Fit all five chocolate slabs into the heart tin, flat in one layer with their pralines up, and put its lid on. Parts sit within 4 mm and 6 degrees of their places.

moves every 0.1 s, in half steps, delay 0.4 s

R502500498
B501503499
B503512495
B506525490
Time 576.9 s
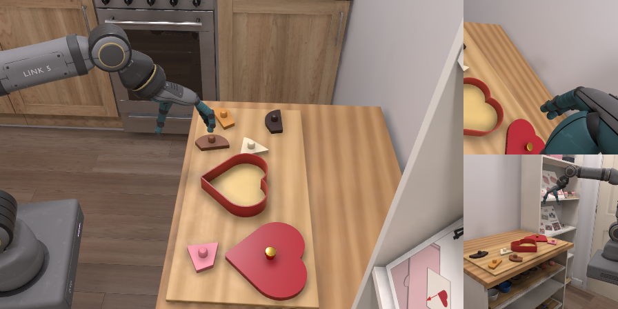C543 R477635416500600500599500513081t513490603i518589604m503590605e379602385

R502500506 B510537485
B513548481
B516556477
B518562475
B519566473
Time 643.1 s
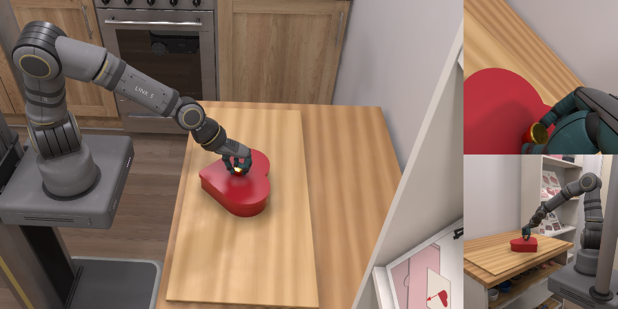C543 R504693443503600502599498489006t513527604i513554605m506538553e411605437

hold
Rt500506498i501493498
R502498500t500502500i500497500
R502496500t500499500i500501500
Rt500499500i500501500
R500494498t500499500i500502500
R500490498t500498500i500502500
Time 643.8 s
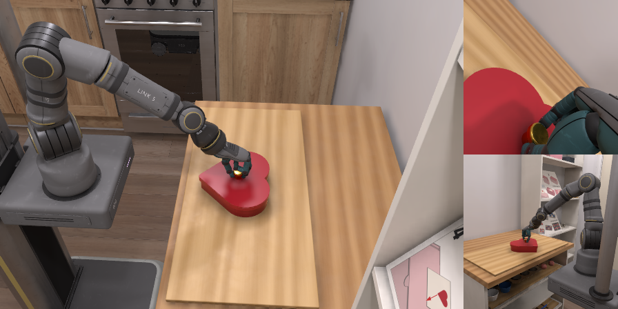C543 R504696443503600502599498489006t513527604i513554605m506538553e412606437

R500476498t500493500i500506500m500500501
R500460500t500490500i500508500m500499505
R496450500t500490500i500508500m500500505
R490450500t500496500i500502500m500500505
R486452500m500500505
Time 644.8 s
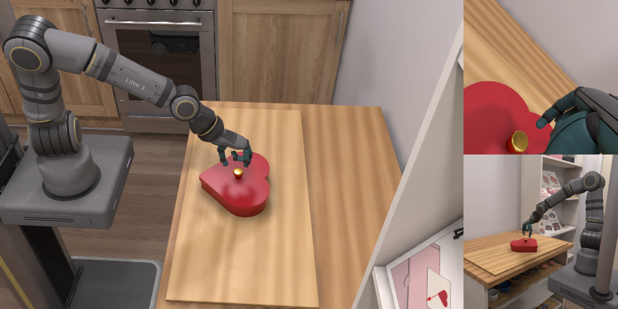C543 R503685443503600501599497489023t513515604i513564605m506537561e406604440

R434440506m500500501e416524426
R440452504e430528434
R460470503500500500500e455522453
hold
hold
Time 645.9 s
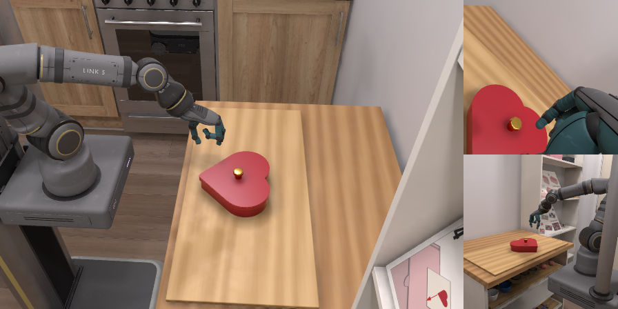C543 R487669445503600501599497489022t513515604i513563605m506537563e385608426

hold
hold
hold
hold
hold
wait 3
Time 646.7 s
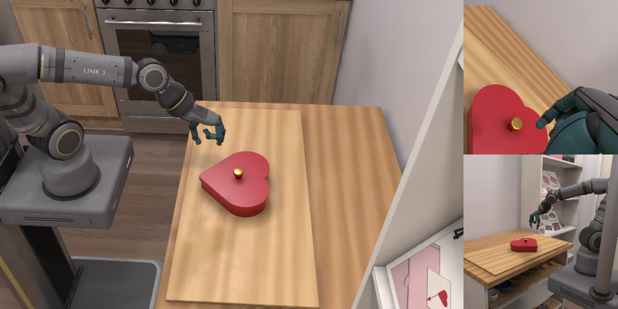C543 R487670445503600502599497489022t513515604i513563605m506537563e385608426

hold
hold
hold
hold
hold
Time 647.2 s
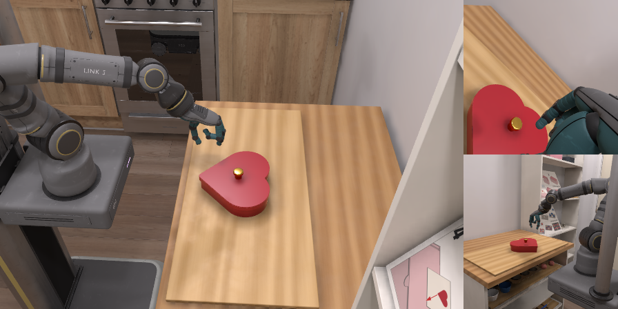C543 R487670445503600502599497489022t513515604i513563605m506537563e385608426

done
